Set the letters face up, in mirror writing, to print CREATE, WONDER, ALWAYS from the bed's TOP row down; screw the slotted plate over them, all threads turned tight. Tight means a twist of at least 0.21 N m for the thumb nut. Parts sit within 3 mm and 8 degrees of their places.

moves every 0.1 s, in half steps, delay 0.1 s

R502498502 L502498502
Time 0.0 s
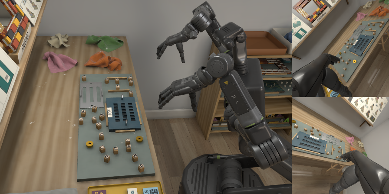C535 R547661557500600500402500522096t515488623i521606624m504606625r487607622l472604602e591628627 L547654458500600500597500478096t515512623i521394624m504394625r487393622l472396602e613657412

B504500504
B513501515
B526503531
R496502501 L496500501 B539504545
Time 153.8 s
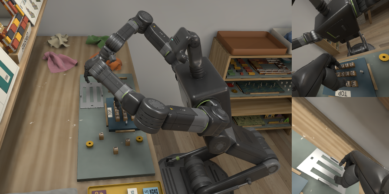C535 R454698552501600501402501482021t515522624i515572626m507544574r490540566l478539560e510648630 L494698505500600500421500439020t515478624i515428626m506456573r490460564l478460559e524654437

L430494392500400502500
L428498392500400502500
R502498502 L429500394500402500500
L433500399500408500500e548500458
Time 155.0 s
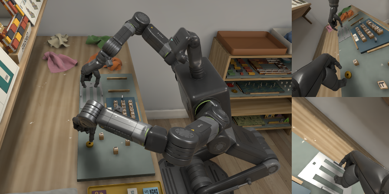C535 R452701548500600500402500482021t515522624i515572626m507544574r490540566l478539560e508648627 L465701462500600500543500410020t515478624i515429626m506456574r490460566l478461560e546658412

hold
hold
hold
hold
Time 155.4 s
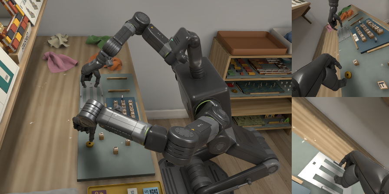C535 R452701548500600500402500482021t515522624i515572626m507544574r490540566l478539560e508648627 L465701462500600500544500410020t515478624i515429626m506456574r490460566l478461560e545658412

R502496502 L503496505
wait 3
Ri500501499
Rt500493501i500510499m499501504r500500501
Rt499475500i500527497m498512524r499501514l501499505
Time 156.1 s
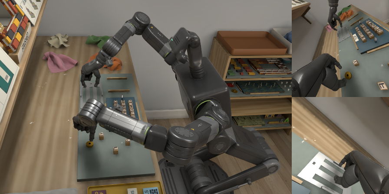C535 R452701548500600500402500482021t515522624i515572626m507544574r490540566l478539560e508648627 L465701462500600499543500410020t515478624i515429626m506456574r490460566l478461560e545657412

Rt499457493i502543490m496546540r496524541l499507530
Rt500455486i503543485m497577530r494564546l494541545
Rt499466484i506532485m499575510r496588523l489579525
Rt501481486i505517489m501547493r499569499l491579495
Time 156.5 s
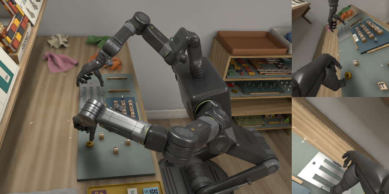C535 R452701549500600500402500482096t514483620i516613617m503583615r487560606l478545590e508648627 L465701462500600500543500410020t515478624i515429626m506456574r490460566l478461560e545657412

Rt501492493r503534489l494548479
Rt501497496i501502498r502510494l500516486
R502500502t501503503i500497503m500498503r501498503l503498502
R502508500t500511508i500491508m500491508r500490508l504492508
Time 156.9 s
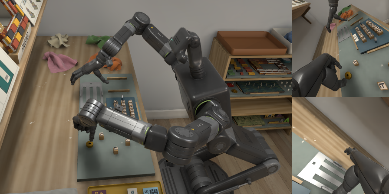C535 R452701548500600500402500482096t515464607i521629607m504630608r487629606l468623586e508648627 L465701462500600500543500410020t515478624i515429626m506456574r490460566l478461560e545657412

R504520501t500512509i500489510m500488510r500488509
R504534501t500506505i500499500m500499500r500496503l501499501
R502542500t500502502i500499500m500500499r500498501l500500501
R502544500t500497498i500496502m500497502r500499501l500499501e490514498
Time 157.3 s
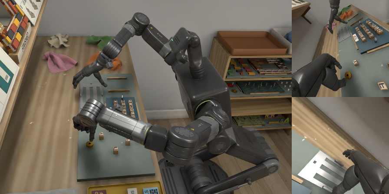C535 R453705549500600500402500482096t515475615i521621615m504621616r487619614l472616593e507650627 L465701462500600500543500410020t515478624i515429626m506456574r490460566l478461560e545657412

R502538500t500499499i500496504m500496504e491510494
R502528500t500501500i500496503m500496503
R502518500t500503502i500498502m500498502
Rt500503501i500497501m500498501
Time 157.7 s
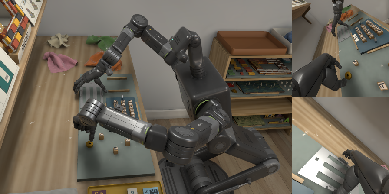C535 R453713549500600500402500482096t515474615i521618617m504619618r487619615l472613596e506652627 L465701462500600500544500410020t515478624i515429626m506456574r490460566l478461560e545657412

Rt500501501i500499501
R502498500t500501500i500498500
Ri500501500
hold
Rt500502502i501498502m500496502r500494502
Rt502508505i502494503m500494502r499494502
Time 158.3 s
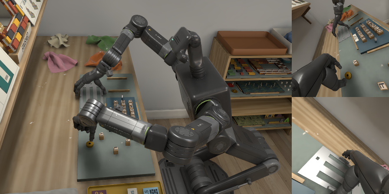C535 R453714548500600500402500482096t515477616i521617618m504617619r487618615l472612596e505653627 L465701462500600500543500410020t515478624i515429626m506456574r490460566l478461560e545657412

Rt500508504r499494502
Rt494505502i500494502m500494501r499494502
Rt491504501i500494502m500494501r500494502
Ri499494502m500494501r500494502
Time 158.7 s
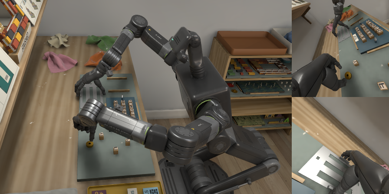C535 R453714548500600500402500482096t514483620i522611621m504611621r486611617l472612596e505653627 L465701462500600500543500410020t515478624i515429626m506456574r490460566l478461560e545657412

Ri500494502m500495501r500494502
R502498502i500494501m500495501r500494501
Ri500494502m500495501r500494501
Rt499504501i500496501r500494501
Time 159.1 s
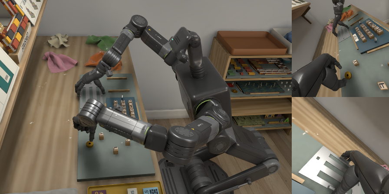C535 R452714548500600500402500482096t508482619i522605622m504606622r486605619l472613596e505653627 L465701462500600500544500410020t515478624i515429626m506456574r490460566l478461560e545657412

Rm500498500r500494501
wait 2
R502494500
R502488500
R502474500
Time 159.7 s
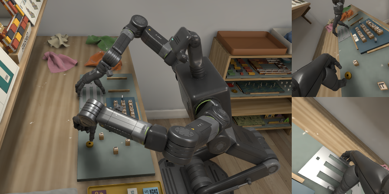C535 R453714549500600500402500482096t508482619i522604622m504605622r486604619l472613596e505653627 L465701462500600500543500410020t515478624i515429626m506456574r490460566l478461560e545657412

R502458500
R502440500
R502432498e513474498
R512438492e510472490
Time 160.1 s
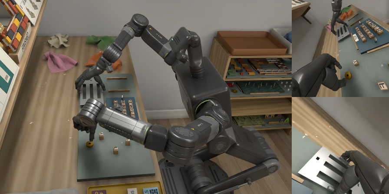C535 R453707549500600500402500482096t508482619i522604623m504604622r486604619l472613596e507651627 L465701462500600499543500410020t515478624i515429626m506456574r490460566l478461560e545657412

R525452482e505476485
R542470467e500478480
R557486455e497476473
R571496443e493474460
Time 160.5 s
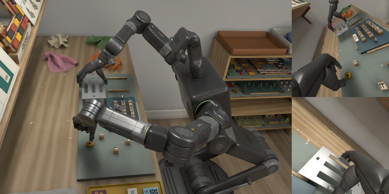C535 R457697545500600500402500482096t508482619i522604623m504604622r486604619l472613596e508645625 L465701462500600499543500410020t515478624i515429626m506456574r490460566l478461560e545657412

R578498437e492470452
R583498433e494466444
R585496434e495466438
R582498435e495468434
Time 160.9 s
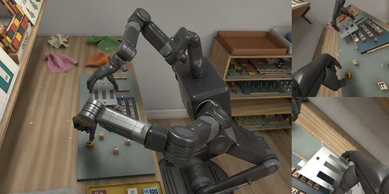C535 R472697533500600500402500482096t508482619i522604623m504604622r486604619l472614596e508639616 L465701462500600500543499410020t515478624i515429626m506456574r490460566l478461560e545657412

R580498437500502500500e498468429
R576498440e500470429
R568498447e501476435
R549504462e500486451
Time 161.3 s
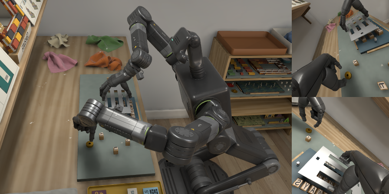C535 R488698520499600500401500483096t508482619i522604623m504604622r486603619l472614596e508632602 L465701462500600500543499410020t515478624i515429626m506456574r490460566l478461560e545657412

R535510476e498494465
R518508489e497500481
Re497500493
hold
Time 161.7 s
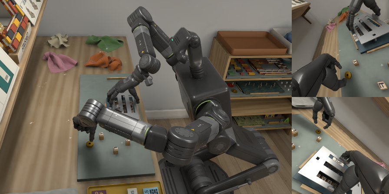C535 R496699514500600500401500483096t508482619i522604623m504604622r486603619l472614595e508630594 L465701462500600500543500410020t515478624i515429626m506456574r490460566l478461560e545657412

hold
hold
hold
hold
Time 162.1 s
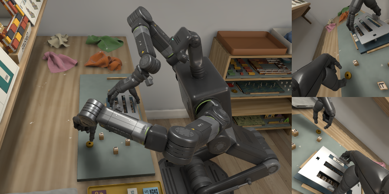C535 R496699514500600500401500483096t508482619i522604623m504604622r486603619l472614595e508630594 L465701462500600500543500410020t515478624i515429626m506456574r490460566l478461560e545657412

hold
R501498504
hold
L502498502
hold
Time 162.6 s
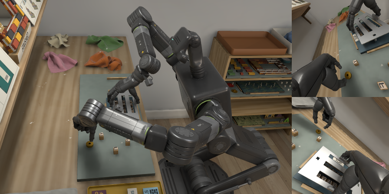C535 R496700514500600500401500483096t508482619i522604623m504604622r486603619l472614595e508630594 L465701462500600500543500410020t515478624i515429626m506456574r490460566l478461560e545657412

hold
R502498500
R502504500
R502508500498500500500
R502508500
R502506502
